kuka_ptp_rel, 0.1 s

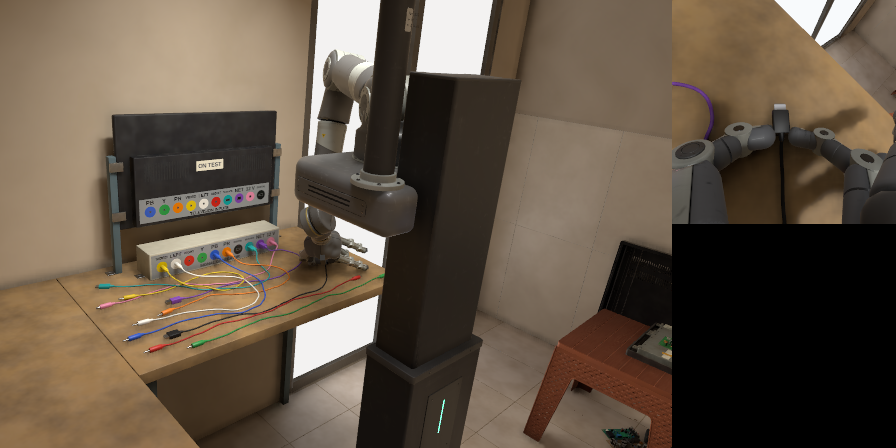R joints 28 79 8 114 46 -68 94, 500 -260 12, 41 -54 -73, -68 -72 15, 13, tips 0 -22 157, 30 122 159, 0 15 160, -30 121 160. Torso joints 981. Base. Camera -623 775 675, 69 -65 -33, -66 -74 8

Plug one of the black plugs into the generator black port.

PTP_REL {A1 0.13, A2 -0.69, A3 0.04, A4 0.57, A5 -0.11, A6 0.23, A7 -0.06}
GRIP(0.0)
SET_thumb({thumb_x 0.0, thumb_y 1.4, thumb_z -0.7})
